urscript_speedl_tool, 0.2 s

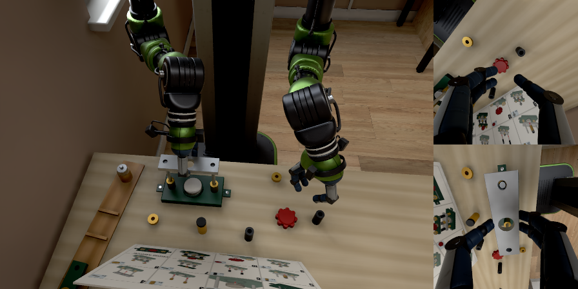R -84 643 419, 0 100 2, 10 -2 100, 36, tips 0 -26 144, 12 27 147, -12 27 147. L 202 645 340, 0 100 0, 63 0 -78, 28, tips 0 23 145, 12 -22 146, -12 -22 147. Base. Camera 1542, -2 80 59, 100 2 0

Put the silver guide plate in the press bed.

speedl(in_tool([-0.002, -0.001, 0.058, 0.00, 0.00, 0.00]), a=5) # right
rq_move(213) # right
set_thumb([0.000, 0.000, 0.000]) # right
set_index([0.000, -0.005, -0.003]) # right
set_middle([0.000, -0.004, -0.005]) # right
speedl(in_tool([0.000, 0.000, 0.000, 0.00, 0.00, 0.00]), a=5) # left
rq_move(199) # left
set_thumb([0.000, 0.000, 0.000]) # left
set_index([0.000, 0.000, 0.000]) # left
set_middle([0.000, 0.000, 0.000]) # left
set_base([0.000, 0.000, 0.00])
